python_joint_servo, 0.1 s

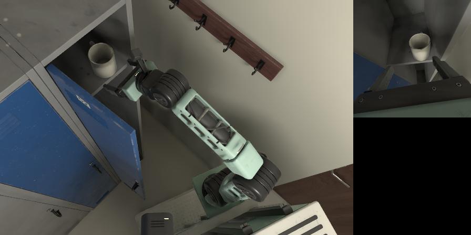R joints -9 -7 17 80 4 55 -3, 638 118 1791, 69 39 -62, 49 -87 0, 99. Torso joints 993. Camera 217 197 2594, 27 -21 -94, -41 -91 8
arm.servo_j([-0.165, -0.129, 0.298, 1.403, 0.077, 0.957, -0.046])
arm.gripper.move(0.099)
torso.move(0.993)

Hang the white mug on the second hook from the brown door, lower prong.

arm.servo_j([-0.160, -0.047, 0.340, 1.290, 0.006, 1.007, 0.118])
